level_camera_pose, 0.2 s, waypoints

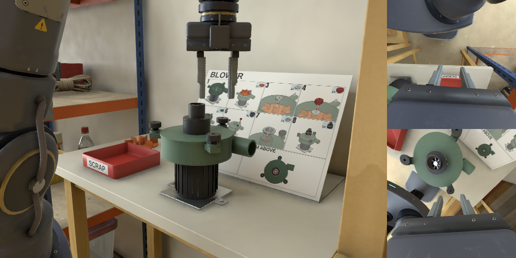R 43 62 575, 0 100 0, 100 0 0, 42. L -341 124 694, 0 100 0, -72 0 69, 42. Base. Camera 304, 0 23 97, 100 0 0
R511516394500600500600500500042 L415531423500600500428500569042 B500500500

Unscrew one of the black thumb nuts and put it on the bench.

R511517393
